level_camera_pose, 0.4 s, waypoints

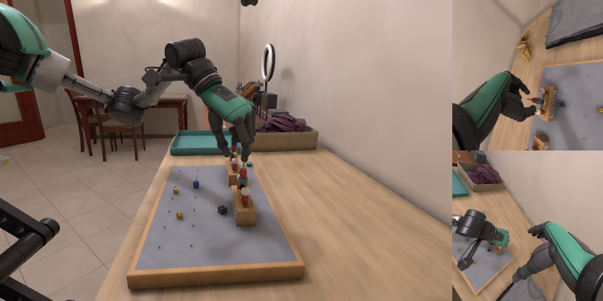R -19 -107 363, 0 100 0, 86 0 51, 96, tips 15 -12 123, 21 106 124, 4 106 125, -13 107 122, -28 104 102. L 20 155 441, 17 98 14, -74 3 67, 16, tips 15 -25 124, 15 -69 126, 7 -43 71, -10 -40 63, -21 -39 57. Camera 319, 0 32 95, 100 -1 0
R495473341500600500586500551096t500500500i500500500m500500500r500500500l500500500 L505539360517598514426503567016t500500500i500500500m500500500r500500500l500500500

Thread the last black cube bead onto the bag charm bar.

L499545359533591524440501580017i500501500m500500502r500500503l500500503
